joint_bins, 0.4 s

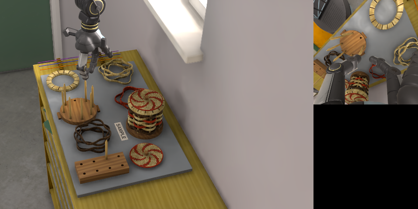R joints -25 60 -7 103 12 22 -32, 641 199 166, -6 -5 -100, 74 67 -8, 22, tips 0 -25 178, 30 124 157, 0 20 178, -30 125 157. Torso joints 857. Base. Camera 119 -1235 1315, 38 66 -65, 89 -45 7

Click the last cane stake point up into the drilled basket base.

153 108 135 154 122 115 111 33 128 130 127 128 128 128 128 128 128 128 128 128 128 128 128 128
